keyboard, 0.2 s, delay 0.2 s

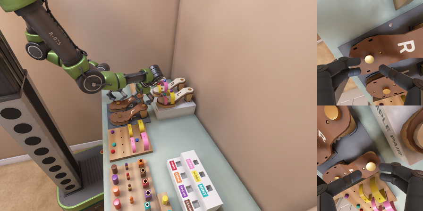R -68 616 750, 0 100 0, 98 0 -19, 33, tips 0 -25 128, 12 25 130, -12 26 130. L -254 663 829, 0 100 0, 97 0 -24, 35, tips 0 26 129, 12 -26 130, -12 -25 130. Base. Camera 1539, 3 64 77, 100 -5 0

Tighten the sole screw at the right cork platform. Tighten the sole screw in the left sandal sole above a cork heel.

L> r1 x1
